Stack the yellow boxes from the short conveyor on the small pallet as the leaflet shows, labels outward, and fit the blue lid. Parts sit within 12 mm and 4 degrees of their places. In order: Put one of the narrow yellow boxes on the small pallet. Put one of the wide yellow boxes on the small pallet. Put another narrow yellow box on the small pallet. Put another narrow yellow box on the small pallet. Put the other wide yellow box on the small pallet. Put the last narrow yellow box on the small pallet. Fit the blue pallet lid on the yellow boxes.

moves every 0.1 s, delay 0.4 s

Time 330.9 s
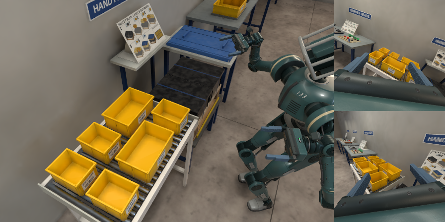C545 R586674552406506467467467588110e662736599 L590673377401508512511491599110e674735353

hold
B503501496
B511503486
B522505472
B532507459
B541508448
B549509438
B554510431
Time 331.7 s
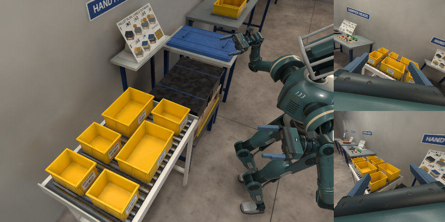C545 R586674554405506469469467589110e662736599 L585673379401508514514491599110e670735352

B557511428
B558511427
B556510428
B553510431
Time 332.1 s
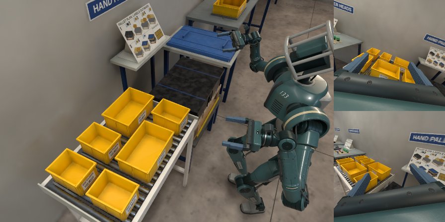C545 R581674566401506486484467593110e664736598 L551673394405508531530491595110e634735353

B548509438
B540508448
B531507459
B521505472
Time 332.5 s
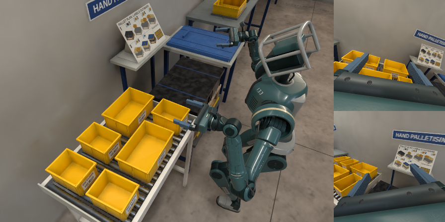C545 R579674583400506508505467594110e666736596 L511673422414508551550491586110e584735364

B511502486
hold
hold
hold
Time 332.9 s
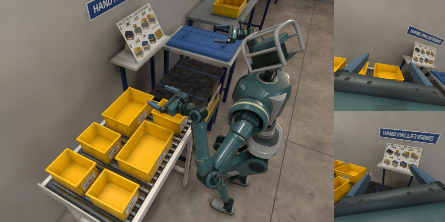C545 R579674595403506522519467592110e668736594 L488673446423508563562491578110e548735379

hold
hold
hold
R498502498500499499460 L499501500500499499460
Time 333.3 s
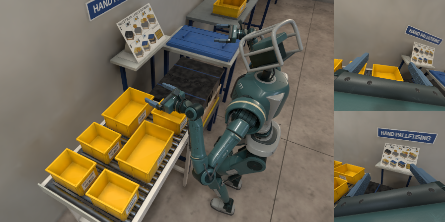C545 R580674596403506524520467592110e668736594 L487673448424508564563491577110e544735382

R488510491499495497460 L495508499500495497460
R476520483498491493460 L489516498501490494460
R464531475497486490460 L484524498501484490460
R457537469496483488460 L481528497501481488460
R457538468496483487461e491475515 L481529496502481488460
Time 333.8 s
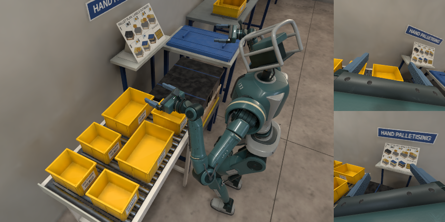C545 R579674596403507523520467592107e668736594 L487673448423508564563491577108e544735381

R459538469496484488500e470493511 L482529496502481489500
R458537466496483488500e452509507 L482530496501480488500
R456536463497483488500e442513503 L481532496501479487500
R456534460498483488500e439512497 L481532495502479487500
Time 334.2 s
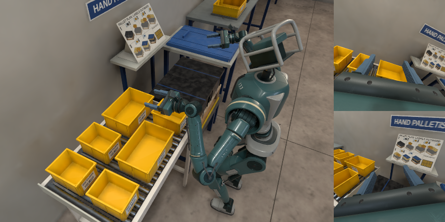C545 R565686586402521504497469595071e668729598 L481683447413518546543483589072e543733380

R457533458499484488500e439512492 L482532496502479487500e483492516
R457532456501485489500 L483532496501479487500e482486514
R458530456502486490500 L484532495501479487500e483488515
R458527455502487491500 L484532496502479487500e484492518
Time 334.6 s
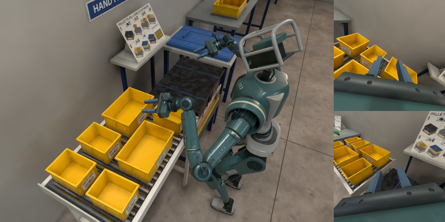C545 R546702571410538479469477592041e651730601 L473696446408534519511476596041e538730383

R459525454502488492500 L484532497502479487500e484491520
R459525453503488492500 L485532498501480487500e485491520
R459525453503488492500 L486531497501480487500e486491521
R459524454503489492500 L486531497502479487500e486491524
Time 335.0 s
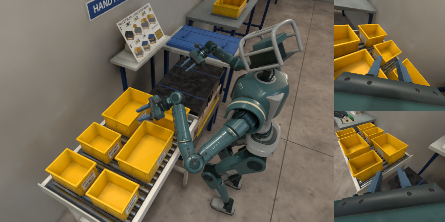C545 R527716553425553461446484583041e625734596 L465710444415551491475475594041e530725390

R460524454503489492500 L486531498502479487500e487490524
R460524454503488492500 L487530499502480488500e488489524
R461523455503488492500 L488529499502481489500e489489525
R466520461503490493500 L489525499501483490500e491490524
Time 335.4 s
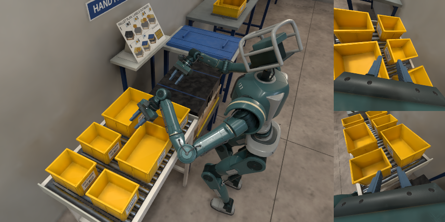C545 R509727534440563450430490571041e602733585 L458724442433567467443482580041e524721400

R472516468502493495500 L491520500501486491500e493490522
R483510480501496497500 L495512500501491495500e496494514
R493503492501498500500
R499499498 L500500500500500500500
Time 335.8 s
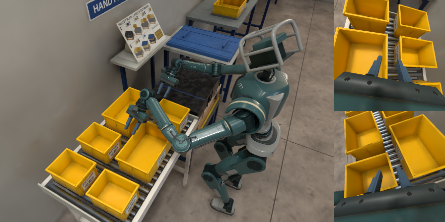C545 R492738514459572444418497557041e582725566 L453737442459578452418493557041e518717411

hold
R500501500 L500501500
R501510501 L502513501e501503497
R504523502500499500500 L505530501500500499500e502504494
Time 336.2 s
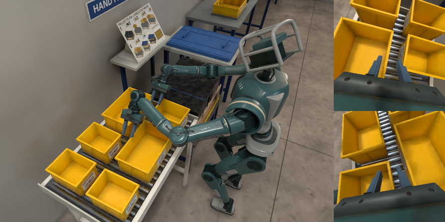C545 R484743505467575443414500550041e574718553 L450743441473581448411500545041e516714417

R504530502 L504540501e502504494
R502530501 L502540500e501502496
R501524500 L501531500e501501497
R501517499 L500520500e500501500
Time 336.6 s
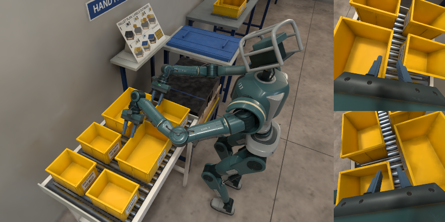C545 R484744505466575443414500551041e574719553 L451745442473581448411500545041e516715417

R500510500 L500510500e500501500
hold
hold
hold
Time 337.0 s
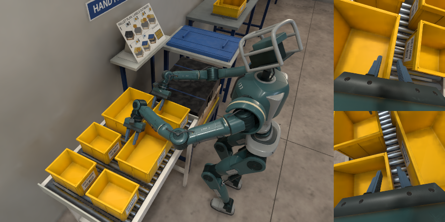C545 R485756506467575443413500550041e576725553 L452761442474581447411501545041e517716415

hold
hold
R500500500500500500460 L500500500500500499460
hold
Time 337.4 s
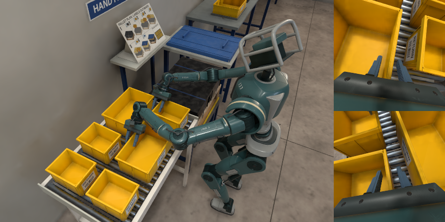C545 R485759506467575443413500550041e577727553 L452763442474581447411501545041e517716415

hold
hold
hold
hold
hold
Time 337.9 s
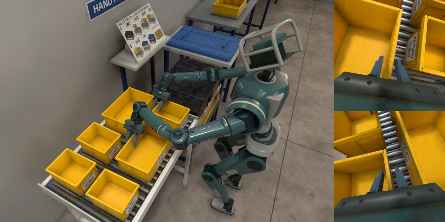C545 R485759506467575443413500550027e577727553 L452763442475581447411501545029e517716415

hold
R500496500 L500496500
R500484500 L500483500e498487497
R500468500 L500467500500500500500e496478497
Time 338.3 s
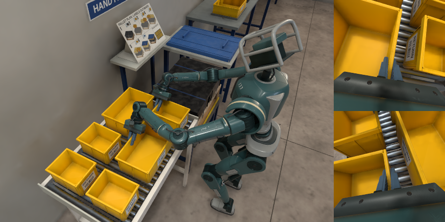C545 R485759506467575443413500550009e577727553 L452763442475581448411501545009e517716415

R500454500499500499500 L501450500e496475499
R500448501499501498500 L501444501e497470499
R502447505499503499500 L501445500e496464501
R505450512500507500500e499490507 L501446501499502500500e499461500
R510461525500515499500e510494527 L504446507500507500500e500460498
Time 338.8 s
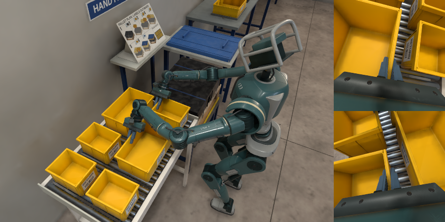C545 R485752506466575443413499550009e576724554 L451757442474581448411500545010e516711414

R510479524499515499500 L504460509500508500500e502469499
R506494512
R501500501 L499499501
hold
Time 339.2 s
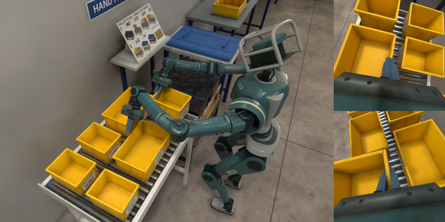C545 R486730508464575445416499554009e574716556 L452733442473581448412501547000e515697414

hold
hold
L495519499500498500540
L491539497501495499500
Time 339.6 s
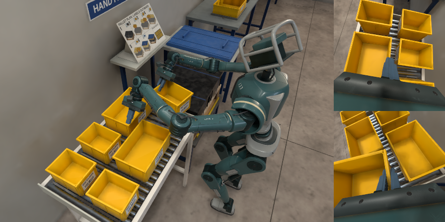C545 R489725515457575450424500565009e577715564 L452723444470581450415501553000e515689413

L489547496501494499500
L490542497501495500500
L495526499500497500500
L499509500500499500500
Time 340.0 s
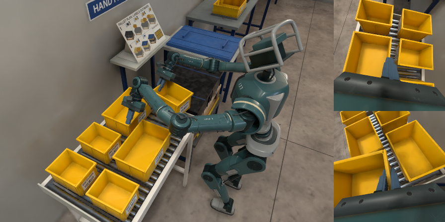C545 R489725515457575450424500565009e577715564 L452725444470581450414501552002e515690414

hold
hold
L500513500
L501526500
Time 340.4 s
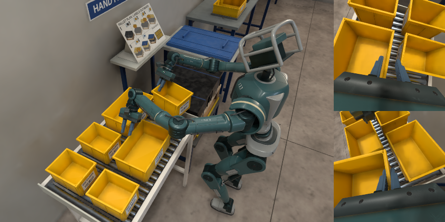C545 R489725515457575450424500565009e577715564 L448742443475582448411501545038e514697417

L501530500
L500528501
L500526501
L500525500
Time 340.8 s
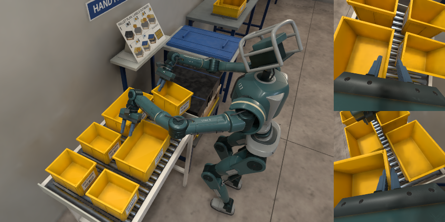C545 R489725515457575450424500565009e577715564 L448745443475582449411501545040e514698417

L500521500
L500514500
L500507500
hold
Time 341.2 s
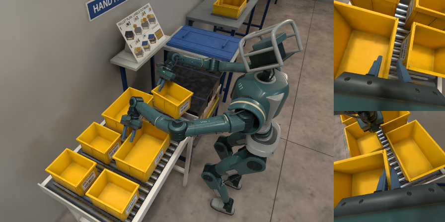C545 R489725515457575450424500565009e577715564 L448757443475582448411501545040e514704418

hold
hold
L500500500501500500460
hold
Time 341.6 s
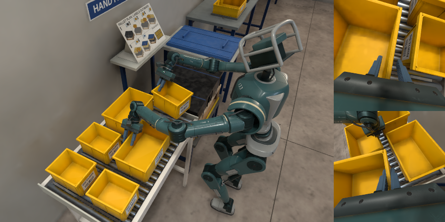C545 R489725515457575450424500565009e577715564 L448764443475582448411501545040e514707419

hold
hold
hold
hold
hold
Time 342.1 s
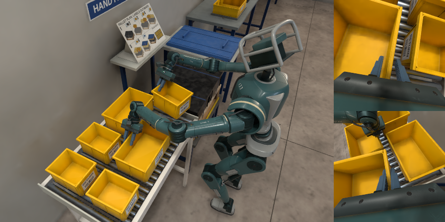C545 R489725515457575450424500565009e577715564 L448764443475582449411501545029e514707419

hold
R502497504499502499500 L500492500
R504495511499507499500 L500478500
R508494520500512499500 L501461499
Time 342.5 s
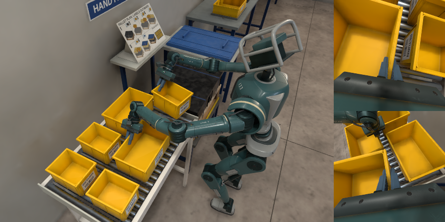C545 R489725515457575450424500565009e577715564 L448764443475582449411501545009e514707419

R511495527500516499500 L502447500
R512497532500519499500 L502441500498500498500
R513498535499521499500 L501440500
R514499537499521499500 L503443504499504499500
R515499538500522499500 L506445511500510499500
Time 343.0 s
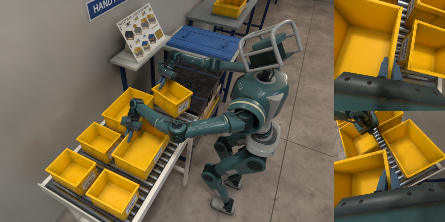C545 R490724519452575455431500572009e580716568 L448756443473582450411499545009e514703417

R515499538500523499500e517507516 L509457519499517499500
R515499538499522500500 L511477526499524500500e503487492
R515500538499522499500 L512492531499528500500
R515499538500523499500 L513498532499529499500
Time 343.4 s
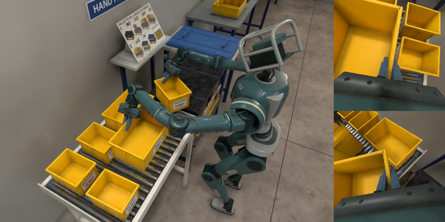C545 R495723534441575471457500590009e588719578 L448731444473582450412500548009e514693417

R516499538500523499500 L514499533499529498500
R517499538499522500500 L515499534499529499500
R517499538499522500500 L516498535499529499500
R517499538500523500500 L517498535498529499500
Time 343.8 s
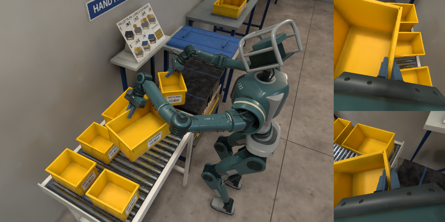C545 R502723551435575493490500599009e595721585 L452719455456582462433499575009e516687413

R517499538500523500500 L517498536498529500500
R517499537499522500500e511494510 L518498538499529500500
R518499538499522500500e513487513 L521498540499529500500
R518499537499523500500e513480514 L523498542498529500500
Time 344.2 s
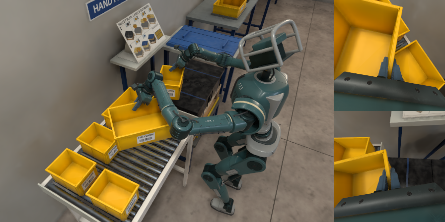C545 R509723568436575516524499597009e601721590 L458719470445582485473499596009e517688409

R518498537500523500500e512478513 L523498544498528501500
R519499537500522500500e512478512 L524498545499529501500
R519499537499522500500e511480510 L526498547499529501500
R519498536499523501500e509479508 L528497549499529501500
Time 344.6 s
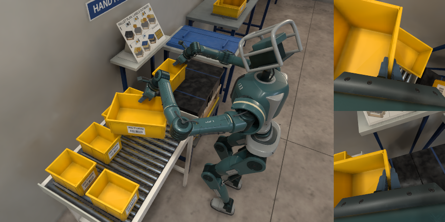C545 R516723585446575537556499583009e605718594 L466720486444582512519499598009e517689409

R520499536500523501500e507480506 L529497550499529501500
R520499536500522500500e508485505 L529498551499529502500
R519498535500522500500e505487503 L530498552499529502500
R519499535500523501500e503487502 L532498553499529502500
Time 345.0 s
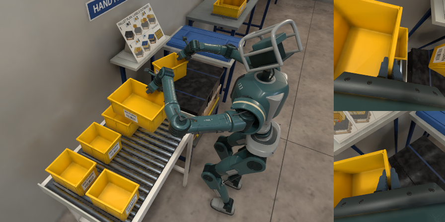C545 R524723601463576554581498559009e610709599 L476720507454582535560499580009e515690415

R519499535500523501500e502486502 L532497554499529502500
R520498534500522501500 L532497554500528502500
R519498532500521501500 L532497553500528503500
R518499530501520501500 L533498553500529503500
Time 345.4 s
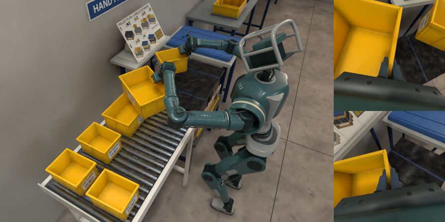C545 R532723617484575564596498527009e612701601 L489720529475582552589498546009e513691428

R516498527501518501500 L530497548501526503500
R514498523501516501500 L524498539501521502500
R509498515501511501500 L514497525500513502500
Re502489500 L505498510500505503500
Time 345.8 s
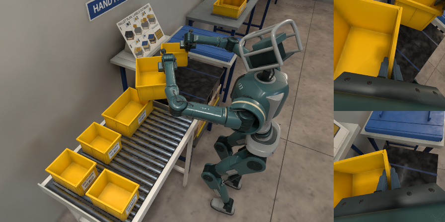C545 R541724633507576565600498493009e611697601 L504720553500582557600498502009e516693450

R501498500e504491502 L500497501e501498500
R500498499500500502500e504491502 Le499500497
L500497499501500502500
hold
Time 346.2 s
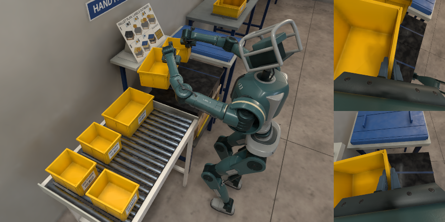C545 R547724643522575562595498469009e608696599 L515720571520582554595498469009e524693470

R500499499501500501500 L499499499501500502500
hold
R500498499501500502500
L500498500501500503500
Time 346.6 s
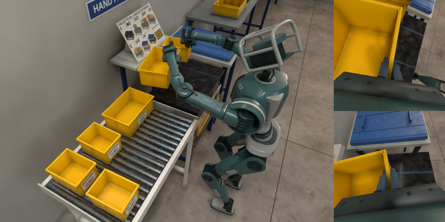C545 R547724643522575562595498468009e609694599 L515719571518582555595500469009e524692470

hold
L500497499
hold
hold
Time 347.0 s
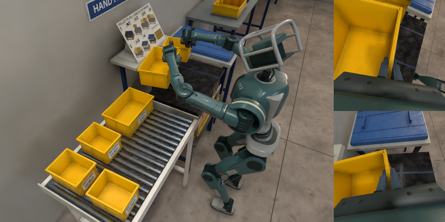C545 R547724643521575563595499468009e609694599 L515720571518581555595500469009e524693470

hold
R500498499
L500497499
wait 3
B500502495
B500507481
